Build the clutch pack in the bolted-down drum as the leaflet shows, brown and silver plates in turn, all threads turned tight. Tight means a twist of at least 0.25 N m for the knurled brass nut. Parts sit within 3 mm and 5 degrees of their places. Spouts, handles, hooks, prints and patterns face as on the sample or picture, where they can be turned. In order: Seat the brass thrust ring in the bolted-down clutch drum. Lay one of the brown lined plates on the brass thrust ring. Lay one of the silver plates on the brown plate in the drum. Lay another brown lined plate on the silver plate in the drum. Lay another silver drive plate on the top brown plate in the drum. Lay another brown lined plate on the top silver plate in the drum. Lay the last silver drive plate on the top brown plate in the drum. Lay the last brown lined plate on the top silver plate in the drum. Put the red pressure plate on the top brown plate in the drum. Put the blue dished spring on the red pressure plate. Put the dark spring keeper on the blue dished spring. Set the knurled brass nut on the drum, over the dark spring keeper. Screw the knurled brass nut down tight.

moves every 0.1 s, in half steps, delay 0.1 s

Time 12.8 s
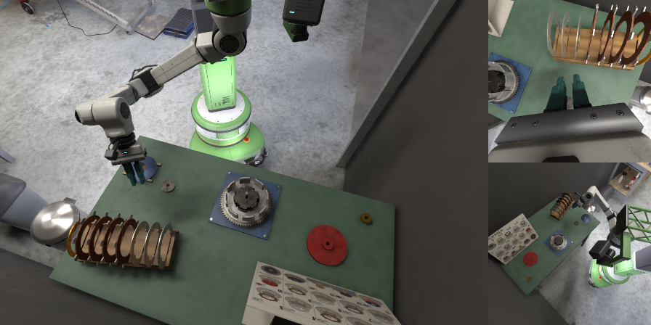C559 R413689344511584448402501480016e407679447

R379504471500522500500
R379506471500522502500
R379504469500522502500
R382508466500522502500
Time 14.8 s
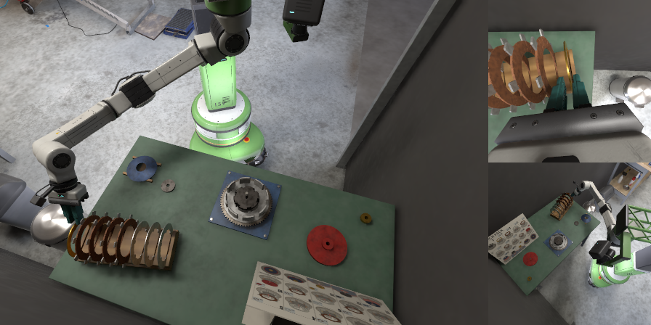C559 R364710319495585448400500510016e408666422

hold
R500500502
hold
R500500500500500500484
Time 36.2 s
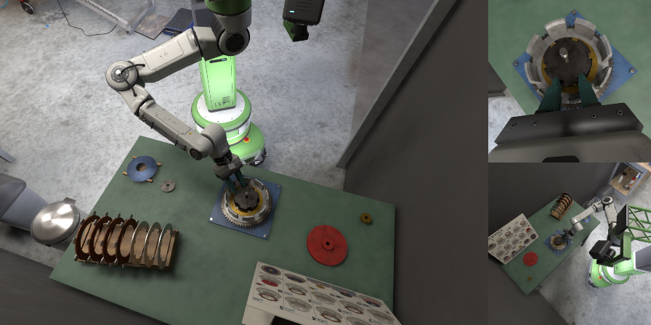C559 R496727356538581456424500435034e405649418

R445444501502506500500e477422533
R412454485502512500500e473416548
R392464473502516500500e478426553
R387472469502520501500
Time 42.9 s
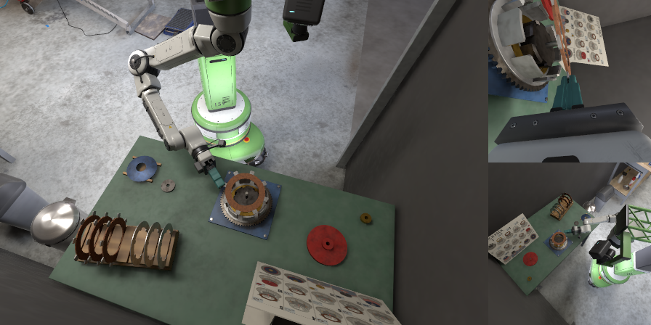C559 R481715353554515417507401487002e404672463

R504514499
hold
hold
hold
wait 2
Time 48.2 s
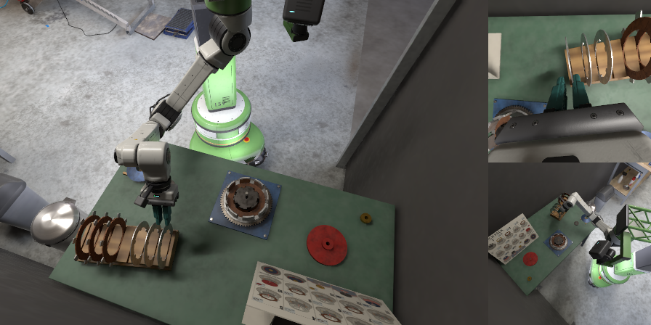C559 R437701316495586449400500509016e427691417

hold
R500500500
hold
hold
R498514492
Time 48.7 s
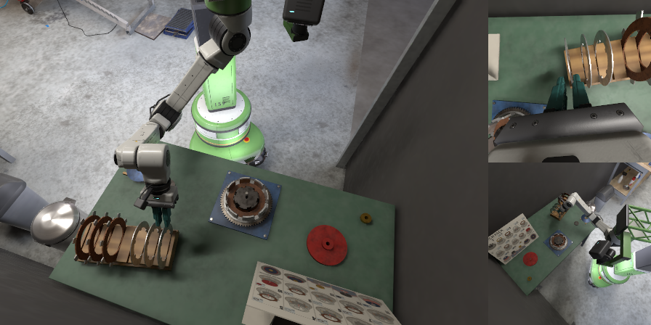C559 R437702315495586449400500510016e427691416

R498530484
R500536482
R500532484
R500518490
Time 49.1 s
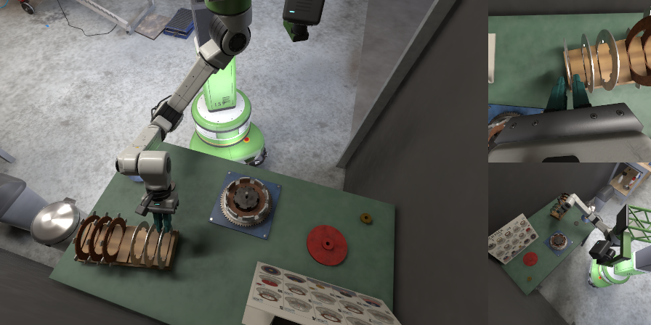C559 R437707312495586449400500510016e428692416

R499506496
hold
hold
R500498500500500500484
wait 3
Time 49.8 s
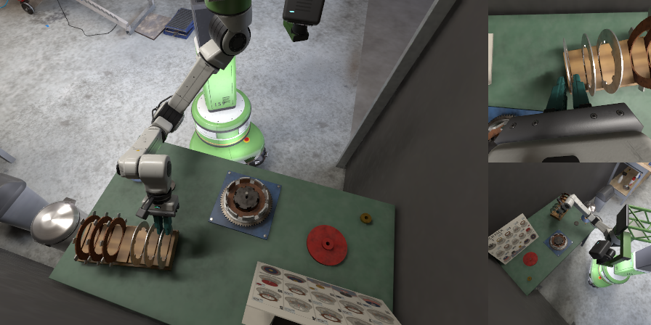C559 R436709311495586449400500510016e429693416

hold
hold
hold
hold
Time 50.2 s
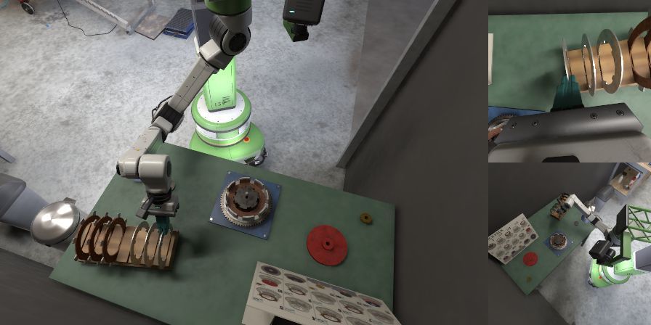C559 R436709311495586449400500510002e429693416

R502474516
R506448532
R517422541501498496500
R537416542505496486500e474466494
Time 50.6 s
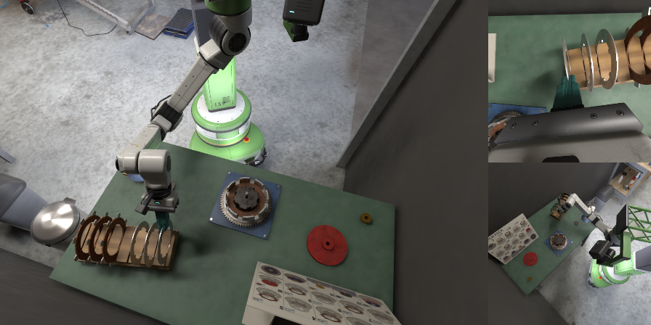C559 R437704314495586449400500510002e428692417

R572438525512490472500e483462475
R602470505516486459500e508476459
R615490500519484452500e530498455
R610494510519482452500e534510465
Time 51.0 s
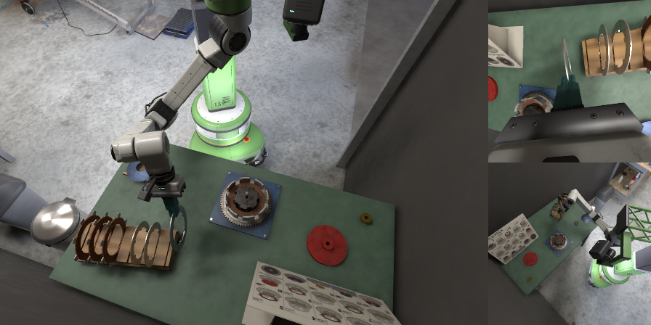C559 R451692319514589456402518504002e425686412

R598496523519482452500e523512484
R591500535521482451500e516516498
R583502549520484450500e512524514
R578506563520484450500e519540526
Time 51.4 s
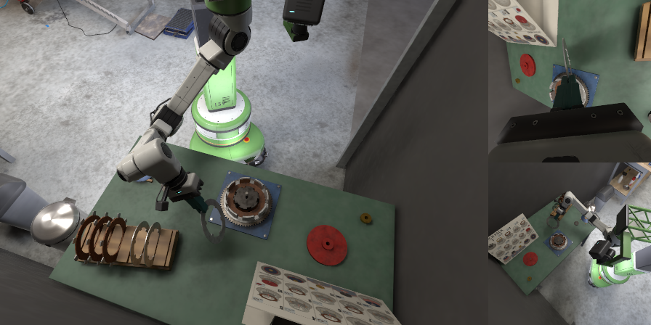C559 R472691324549583473414550497002e431688407

R567506578518484450500e520548540
R561512586519482452500e523556552
R549538580516484459500
R540562568515488467500
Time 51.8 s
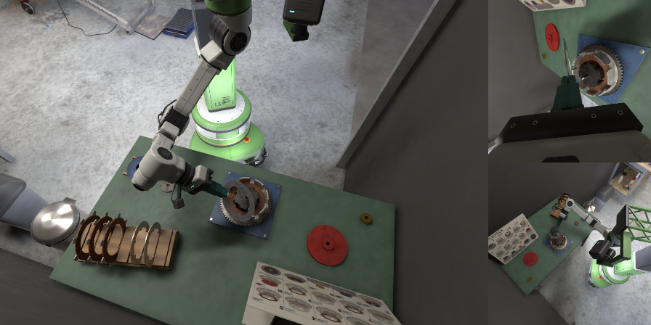C559 R487693339577563491437578498002e435698415

R523566542510494481500
R508556515502498493500
R499534502
R498516500
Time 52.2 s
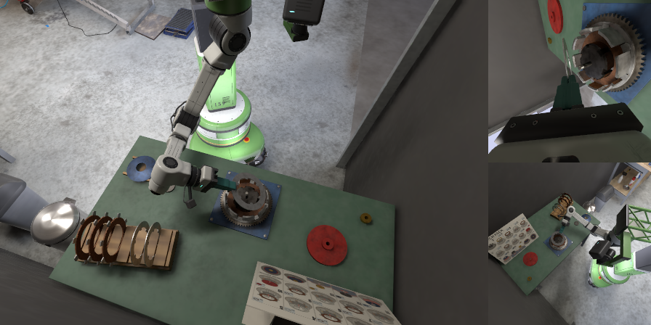C559 R492706348586550499450586500002e443708424

hold
hold
hold
R502518500500498498500
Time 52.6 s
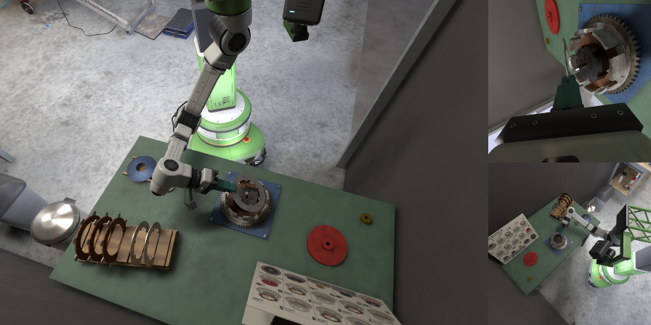C559 R492708348586550499450586500002e443709425

R502536501501496496500
R500538502
R498526500
R500514500
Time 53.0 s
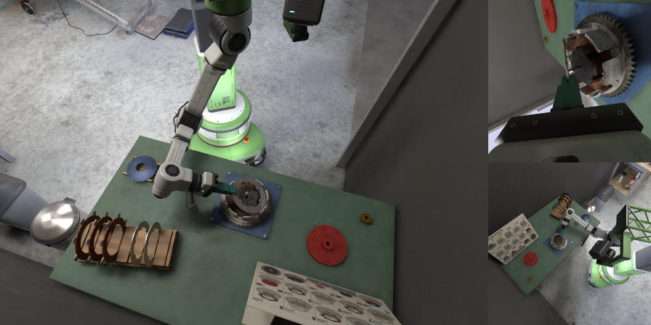C559 R492713348587549501451587499002e445710426

hold
hold
hold
R500498500498500500514
hold
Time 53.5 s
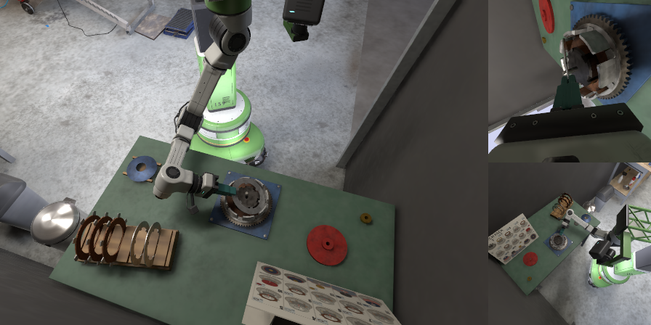C559 R492715348587549501451587499002e445710426

R500498500500500500500
hold
hold
hold
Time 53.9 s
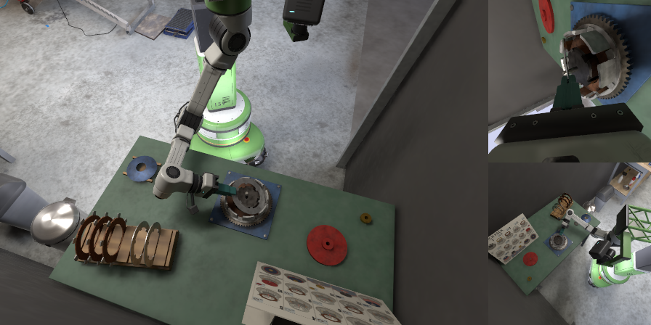C559 R492715348587549501451587499006e445710426

hold
hold
R492498500
R477496500
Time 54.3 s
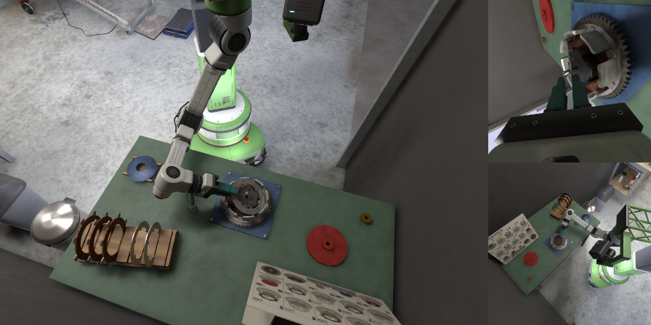C559 R492715348587549501451587499016e445710426

R461482500499500502500e473482499
R450464498499502504500e452470498
R428460493495504514500e429452503
R400470488488510528500e420444510
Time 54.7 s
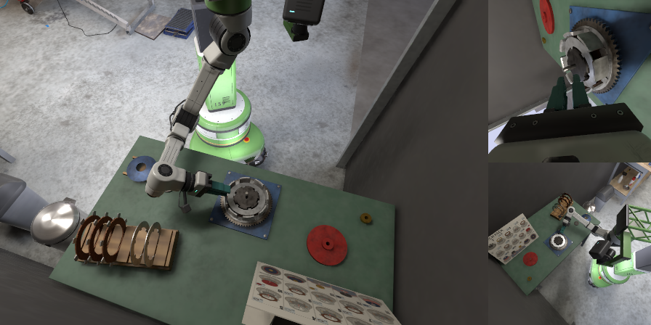C559 R485712348586551500449586499016e440707426

R378480483485514539500
R371486481482516544500
R371488481483516546500
R370490481483516546500
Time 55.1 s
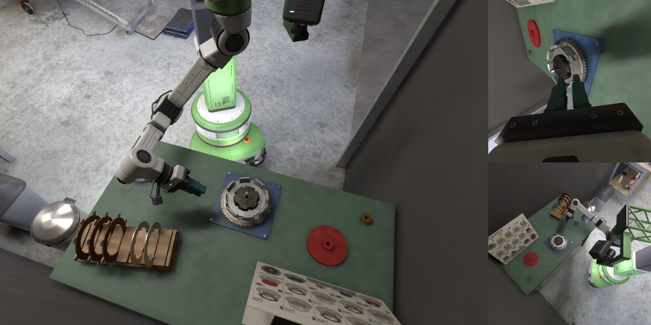C559 R462707344571570487429571496016e425696429

R367488480483516546500
R367486480481516546500
R367486480481516546500
R368486482481516546500
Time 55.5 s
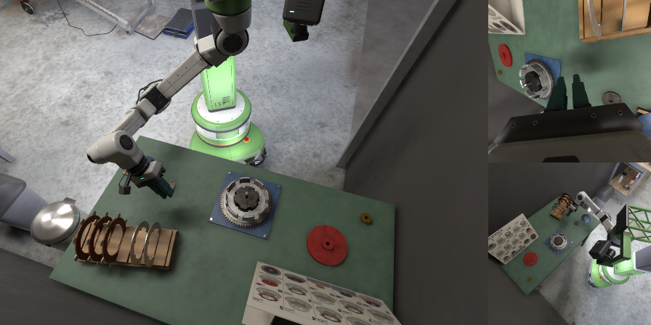C559 R434704340542586470410543498016e415686434

R368486482483516546500
R369486479483516546500
R391498478485514539500e491490513
R434518475489508523500
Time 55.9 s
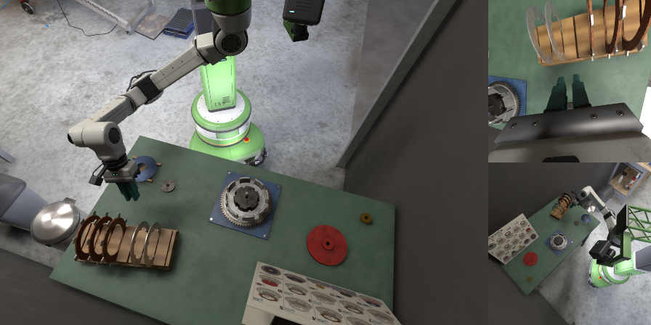C559 R406702336508589456401512505016e408678439

R470526479495504512500
R491518488
hold
hold
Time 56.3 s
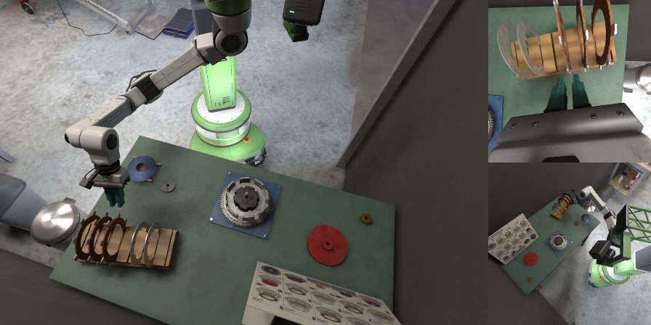C559 R396705332496587452400501509016e409679439

hold
R502500500
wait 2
R500516492
R500532484500502500500
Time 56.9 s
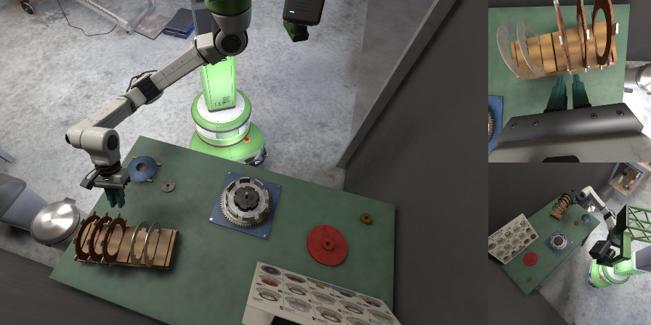C559 R396705332496587451400501509016e409679439

R501538479
R500532482
R499520488
hold
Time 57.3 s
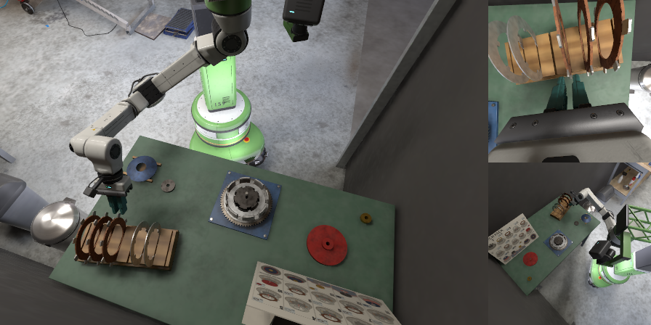C559 R396712328496587452400501510016e411681436

hold
hold
R500498500500500500484
hold
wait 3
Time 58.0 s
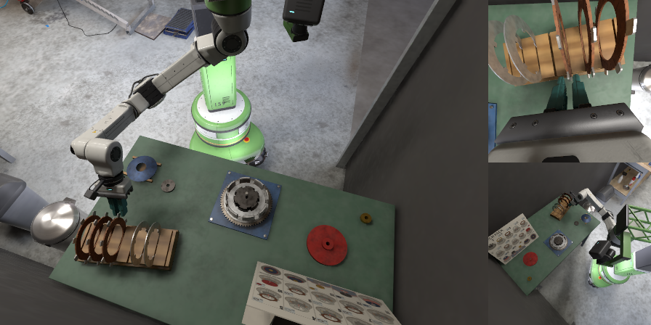C559 R396713328496587452400501510016e411681436

hold
hold
hold
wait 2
Re505506497
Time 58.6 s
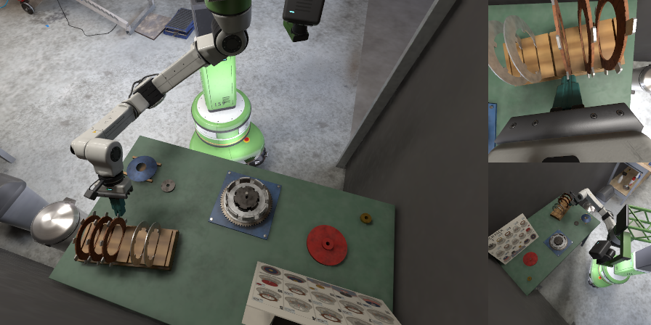C559 R396713328496587452400501510002e411681436

Re513516493
Re518522491
R500496502e515520494
R503474514e498500507
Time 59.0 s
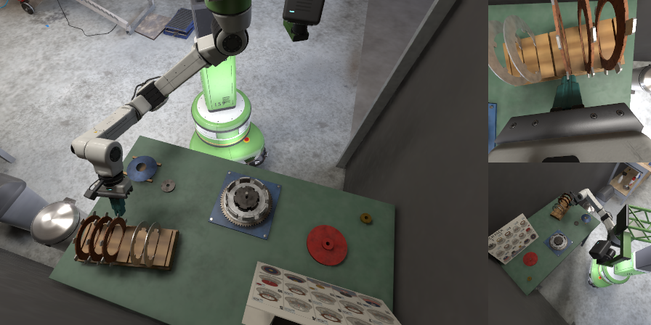C559 R396713328496587452401501510002e413684435

R503448528
R503420545500500500500
R505402554
R506392558
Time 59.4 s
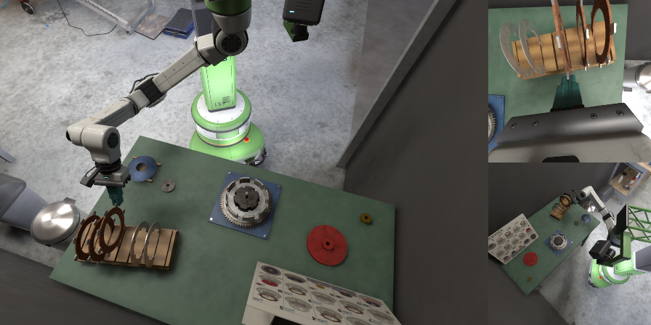C559 R397701335495587452401500510002e411682438

R511394559500500498500
R527402557498504490500
R553416555493506481500
R584454541488512470500
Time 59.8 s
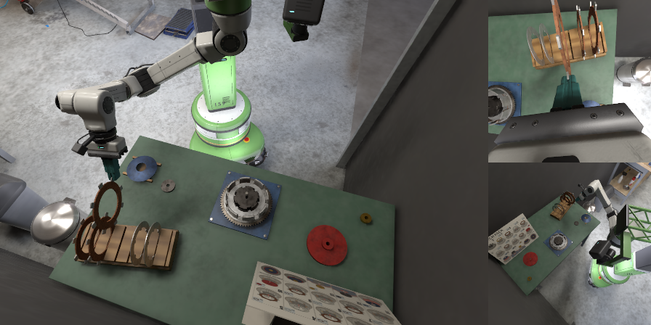C559 R400682345497587451401503511002e406675444

R611492524484514461500e539570509
R622522511483516455500
R621534505483516455500
R614538504485516458500
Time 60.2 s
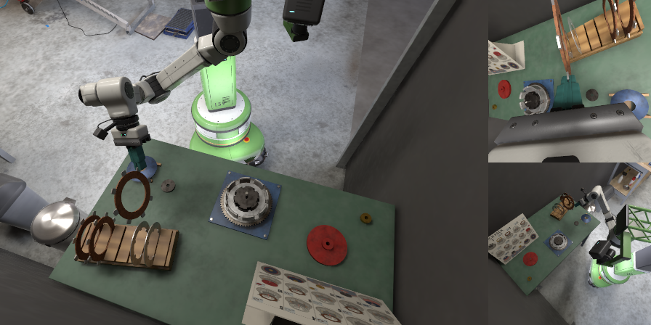C559 R424679351515579440408533520002e413687446

R608536504486514462500e595596507
R607538508484514463500e620602509
R610540512484514461500
R602536513486514462500
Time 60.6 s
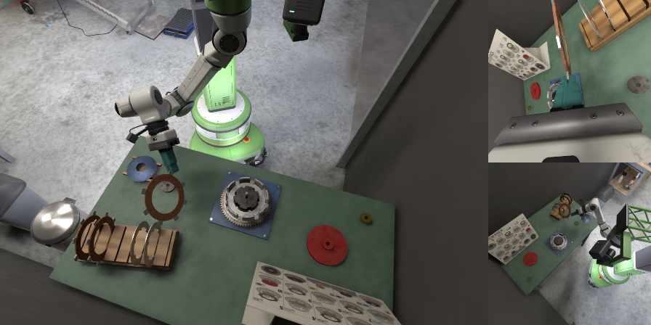C559 R447687353529565430424560524002e433708448

R588532513488510468500
R575530512489510474500
R571526511492508475500
R567522512492508477500
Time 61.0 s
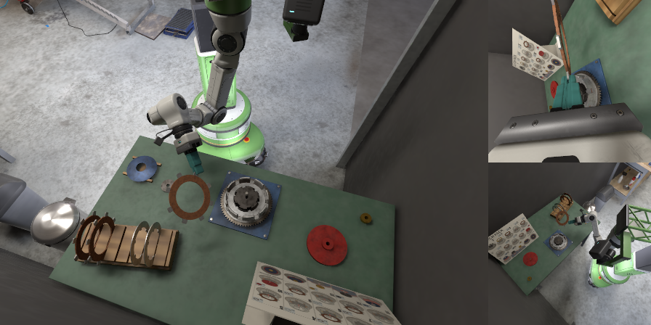C559 R465694355535551422441577524002e467724451

R563522513493508479500e682500485
R567524514490508478500e671484507
R581532519489510474500e667468543
R593538524488512470500e661454575
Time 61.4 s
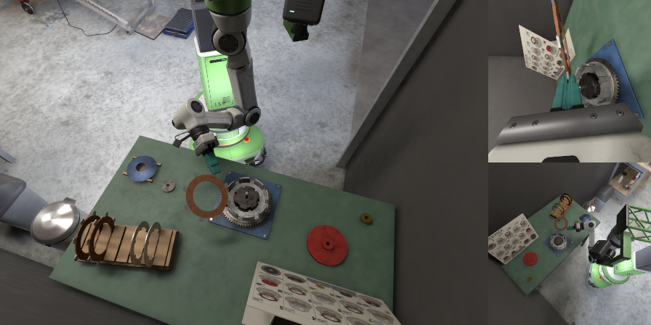C559 R479699358538539416457588522002e505724449

R600542529487512466500e653436592
R600542529487512466500e647416583
R599544527487512466500e635402569
R595548524488512468500e611402557
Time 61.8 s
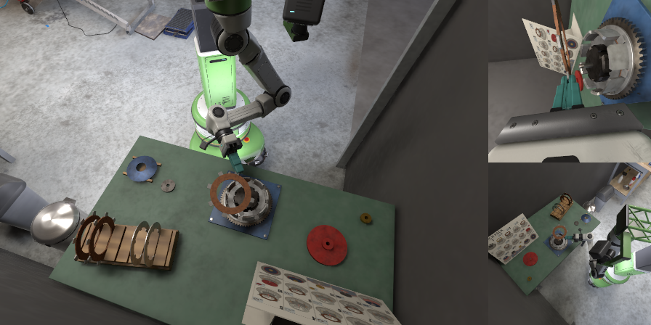C559 R500708364538522410481597516002e538711465

R566548518492510477500e567434537
R533544510497504488500e527472516
R511530501
R502514500500500498500
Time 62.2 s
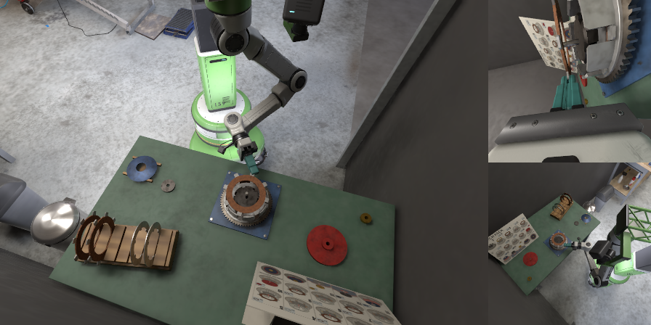C559 R511718367535513407496599512002e554697474

hold
hold
R500498500498500500500
hold
hold
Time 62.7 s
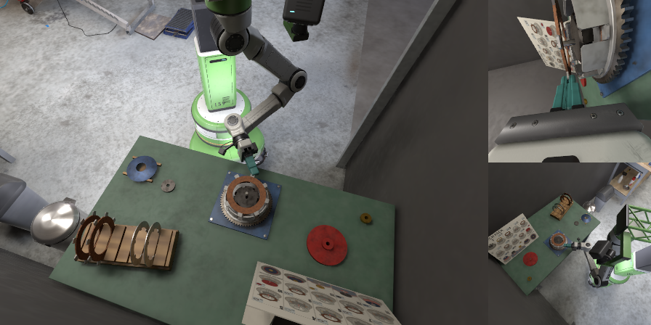C559 R511719367535512407496599512002e554697474

R502520500
R501540498498500500500e493508496
R500542498e492508494
R500530500e495506495
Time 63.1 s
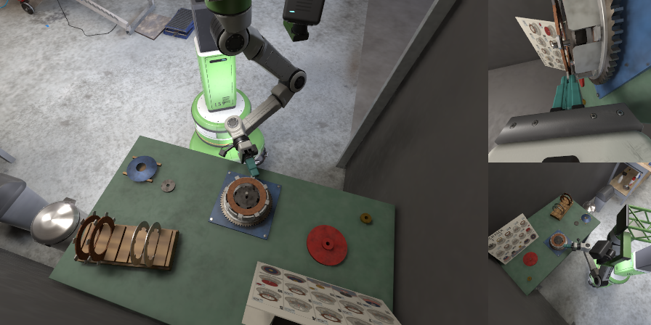C559 R512723367535512407496599511002e553698473

R500516502
hold
hold
hold
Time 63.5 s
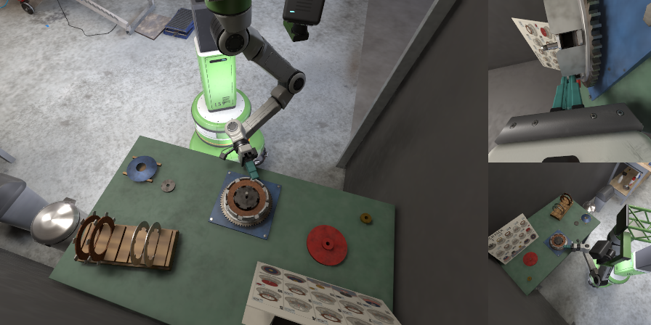C559 R512727367535512407496599511002e552699473

R500498500500500500514
hold
hold
hold
hold
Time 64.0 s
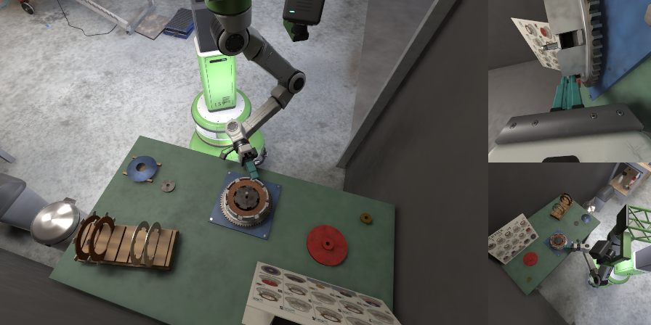C559 R512727367535512407496599511002e552699473

hold
hold
hold
R496498507
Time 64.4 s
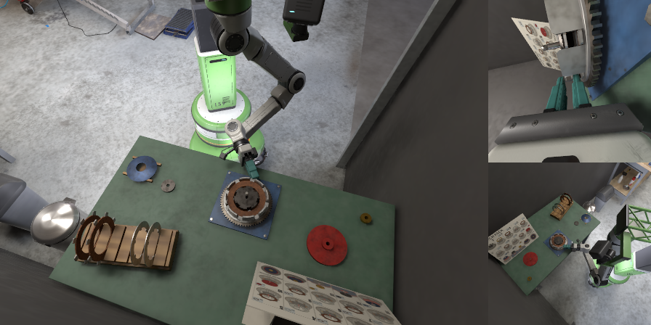C559 R512727367535512407496599511016e552699473

R491496521
R486490534e501494514
R485482539500498502500e504492516
R467472523503496512500e485512508
